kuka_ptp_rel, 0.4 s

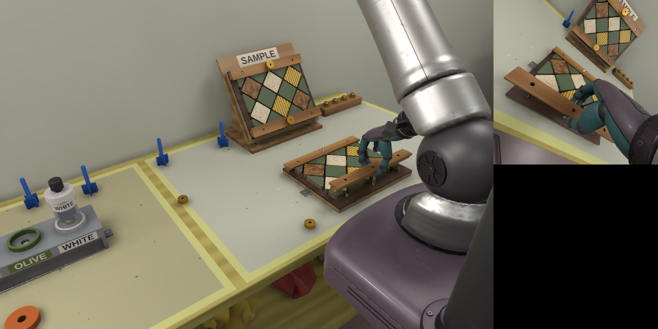R joints 14 49 -44 124 -71 -56 41, 374 -243 77, 0 0 -100, 100 0 0, 28, tips 15 24 124, 24 67 125, 6 67 125, -10 43 56, -22 42 51. Torso joints 724. Base. Camera -134 464 610, 72 -45 -53, -55 -83 -4

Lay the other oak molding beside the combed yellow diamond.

PTP_REL {A1 0.90, A2 1.22, A3 0.50, A4 -0.26, A5 0.86, A6 -0.60, A7 -1.14}
GRIP(13.1)
